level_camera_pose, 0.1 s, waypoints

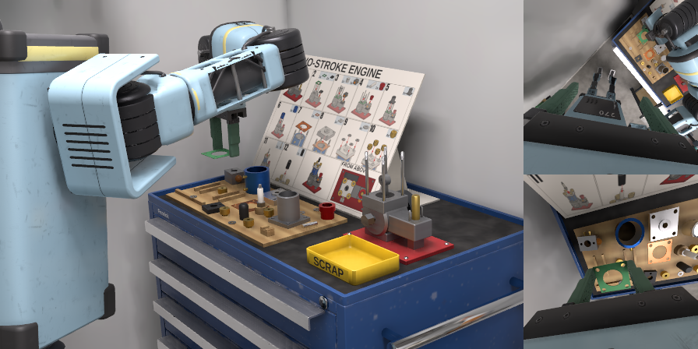R -103 455 1702, 0 100 1, 56 1 -83, 57. L -306 81 1589, 0 100 0, 93 0 -38, 110. Base. Camera 558, -2 29 96, 100 6 0
R474614675500600501556501417057 L424520647500600500593500462110 B500500500

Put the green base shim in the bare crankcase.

R483610667500600500556500417045 B500499500
